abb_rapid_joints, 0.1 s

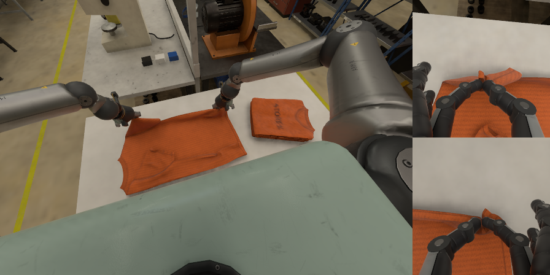R joints 91 42 -123 98 -45 -21 -127, 592 -246 90, 36 0 -93, 0 -100 0, 0, tips 0 -9 145, 23 77 145, 0 8 147, -23 78 145. L joints 92 45 -114 106 -52 -29 -124, 607 224 159, 48 0 -88, 0 -100 0, 0, tips 0 11 145, 23 -78 145, 0 -5 148, -23 -78 145. Torso joints 854. Base. Camera 116 -18 740, 42 -13 -90, -29 -96 0
T_ROB_R: MoveAbsJ [90.8,41.6,-122.7,98.3,-45.5,-21.0,-127.3], vmax, fine, tool0;
T_ROB_R: g_MoveTo 0.0;
T_ROB_R: Set_thumb [0.0,-9.1,145.3];
T_ROB_R: Set_index [23.0,77.2,145.1];
T_ROB_R: Set_middle [0.0,7.7,147.3];
T_ROB_R: Set_ring [-23.0,77.7,145.0];
T_ROB_L: MoveAbsJ [92.2,44.7,-113.8,106.2,-52.4,-29.1,-124.1], vmax, fine, tool0;
T_ROB_L: g_MoveTo 0.0;
T_ROB_L: Set_thumb [0.0,10.7,145.4];
T_ROB_L: Set_index [23.0,-78.0,145.2];
T_ROB_L: Set_middle [0.0,-5.4,147.8];
T_ROB_L: Set_ring [-23.0,-78.1,145.1];
Set_torso [854.2];
Set_base [0.0,0.0,0.0];

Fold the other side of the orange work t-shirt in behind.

T_ROB_R: MoveAbsJ [91.1,43.6,-123.1,102.4,-44.7,-24.8,-126.8], vmax, fine, tool0;
T_ROB_R: Set_thumb [0.0,5.1,138.2];
T_ROB_R: Set_index [23.0,78.0,145.2];
T_ROB_R: Set_middle [0.0,-14.7,135.9];
T_ROB_R: Set_ring [-23.0,78.5,144.6];
T_ROB_L: MoveAbsJ [93.1,46.9,-113.6,111.4,-54.2,-31.2,-121.5], vmax, fine, tool0;
T_ROB_L: Set_thumb [0.0,-4.5,138.6];
T_ROB_L: Set_index [23.0,-77.4,145.5];
T_ROB_L: Set_middle [0.0,16.8,136.1];
T_ROB_L: Set_ring [-23.0,-78.6,145.0];
